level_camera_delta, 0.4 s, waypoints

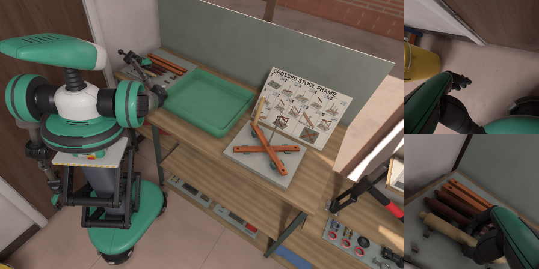R -327 951 1395, 1 98 20, 56 -18 81, 18, tips 15 28 125, 24 61 125, 6 61 125, -10 40 66, -22 39 59. L -787 1508 707, 47 88 4, 81 -45 38, 96, tips 15 12 123, 21 -106 124, 4 -106 125, -13 -107 122, -28 -104 102. Base. Camera 1829, 4 75 66, 100 -6 0

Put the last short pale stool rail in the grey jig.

R500483498499500500483t504539483i497484493m499485492r500500495l501500496 L500500500 B500500500
